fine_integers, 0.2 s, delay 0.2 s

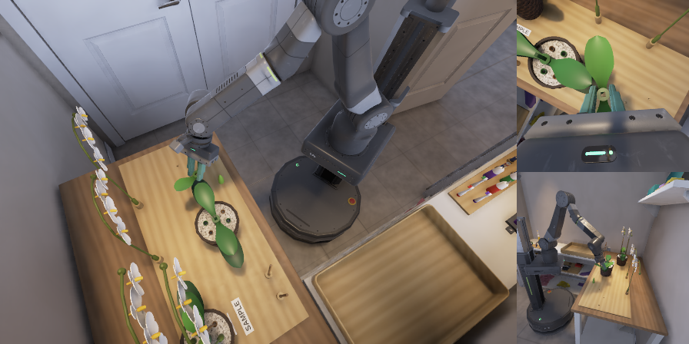R 546 -295 180, 44 8 -90, 16 -99 0, 23. Base. Camera 708 57 874, -37 -26 -89, -62 79 2
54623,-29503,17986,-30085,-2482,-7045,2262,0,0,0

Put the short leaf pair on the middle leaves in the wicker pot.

56505,-25318,20474,-28698,-6767,-6759,40,-8,-17,0
